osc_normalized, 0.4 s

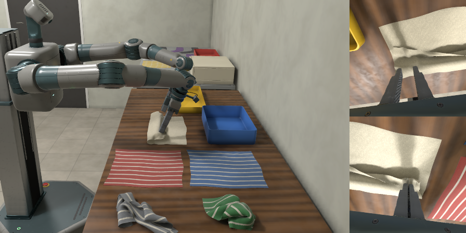R 666 -209 48, -38 0 -93, -1 -100 0, 2. L 671 26 67, -38 1 -93, -1 -100 0, 28. Base. Camera 689 -1604 676, 2 93 -37, 100 -1 2

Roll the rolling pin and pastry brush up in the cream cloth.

[0.000, 0.000, 0.000, 0.000, 0.000, 0.000, 1.00, -0.011, -0.023, 0.033, -0.008, -0.123, -0.001, -0.06, 0.000, 0.000, 0.000]
